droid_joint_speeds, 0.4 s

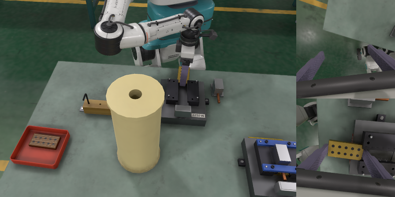R joints 84 30 -96 130 80 -87 39, 291 -84 58, 0 0 -100, 88 -48 0, 100. L joints -20 124 33 103 123 -91 29, 398 362 293, 0 0 -100, 0 -100 0, 128. Torso joints 286. Base. Camera 952 -484 790, -61 22 -76, 34 94 0

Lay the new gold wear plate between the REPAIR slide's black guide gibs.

[0.00, 0.05, 0.00, 0.00, 0.00, 0.01, -0.11, 0.30, 0.00, 0.00, 0.00, 0.00, 0.00, 0.00, 0.00, 0.00, 0.000, 0.000, 0.000, 0.000]
